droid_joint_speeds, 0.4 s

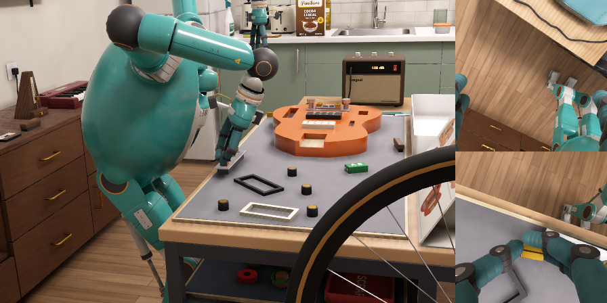R joints 77 117 -71 109 114 -94 -94, 273 -501 923, -41 5 -91, -21 97 15, 8, tips 0 -16 144, 12 -1 143, -12 19 147. L joints 75 139 -48 122 -54 85 -57, 289 452 1055, 0 0 -100, 34 -94 0, 126, tips 0 75 145, 12 -74 147, -12 -74 147. Torso joints 420. Base. Camera 468 -1771 1324, -14 95 -29, 99 13 -4

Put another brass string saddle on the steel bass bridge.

[0.29, -0.44, 0.45, 0.12, 0.19, -0.39, 0.86, 1.00, 0.000, 0.000, 0.000, 0.000, 0.000, 0.000, 0.000, 0.000, 0.000, 0.00, 0.00, 0.00, 0.00, 0.00, 0.00, 0.00, 0.00, 0.000, 0.000, 0.000, 0.000, 0.000, 0.000, 0.000, 0.000, 0.000, 0.000, 0.000, 0.000, 0.000]
